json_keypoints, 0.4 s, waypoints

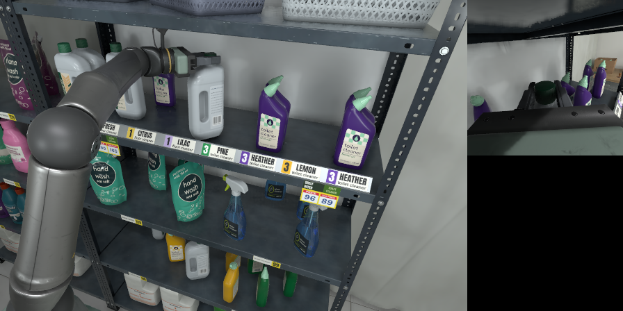R 643 -129 1025, 70 -72 -2, -72 -70 0, 34. Base. Camera -143 -458 1240, 80 26 -54, 33 -94 3
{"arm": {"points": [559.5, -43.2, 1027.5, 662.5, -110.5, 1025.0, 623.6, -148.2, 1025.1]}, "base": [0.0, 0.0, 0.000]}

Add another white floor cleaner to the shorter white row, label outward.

{"arm": {"points": [557.2, -42.8, 1029.7, 660.7, -107.5, 1027.2, 630.6, -140.3, 1027.2]}, "base": [0.0, -0.2, 0.000]}
